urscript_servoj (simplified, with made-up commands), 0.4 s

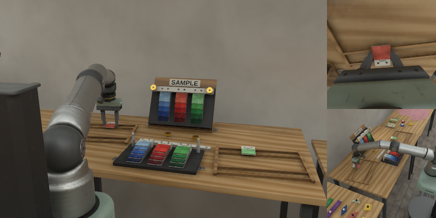R joints -16 72 1 32 -2 73 11, 755 203 24, 6 1 -100, -10 99 0, 51. Torso joints 512. Base. Camera -618 -448 533, 92 26 -28, 27 -96 -1
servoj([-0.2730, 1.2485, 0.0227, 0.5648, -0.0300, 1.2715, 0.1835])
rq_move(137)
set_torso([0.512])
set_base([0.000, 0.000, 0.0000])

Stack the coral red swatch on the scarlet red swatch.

servoj([-0.2736, 1.2364, 0.0222, 0.5583, -0.0294, 1.2903, 0.1858])
rq_move(148)
